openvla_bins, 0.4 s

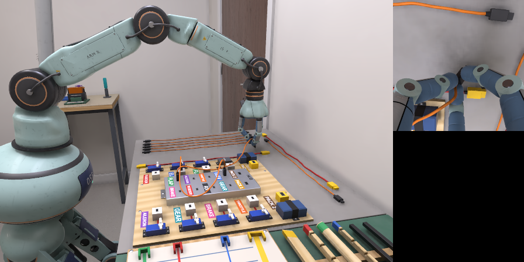R 201 34 920, 4 95 32, 96 5 -26, 8, tips 0 -9 145, 16 3 147, -9 2 147. Base. Camera 367, -4 -95 -31

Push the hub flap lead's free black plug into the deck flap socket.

128 124 127 128 128 128 16 128 129 128 128 128 128 126 134 128 128 128 128
